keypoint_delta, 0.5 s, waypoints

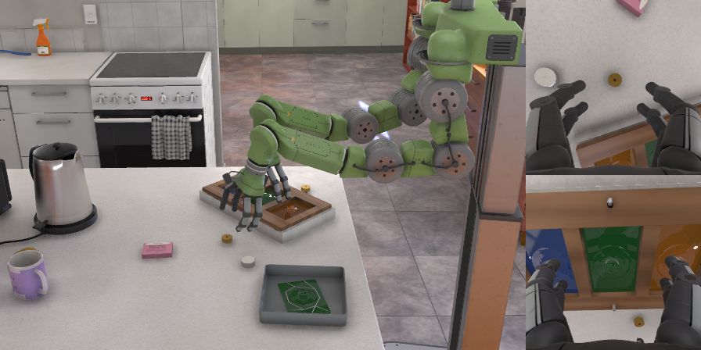R -4 852 1748, -1 100 -2, 67 0 -74, 126, tips 18 -82 142, 18 80 143, -18 80 143, -18 -81 143. L -82 837 1549, -35 94 2, -47 -19 86, 86, tips 18 54 147, 18 -48 147, -18 -48 147, -18 46 146. Base. Camera 918, -1 42 91, 100 1 0

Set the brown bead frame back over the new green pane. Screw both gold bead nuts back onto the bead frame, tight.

R500479500t500498499i500502499m500502499r500497498 L501500500516507470483493530t500483500i500521500m500521500r500485500 B500500500
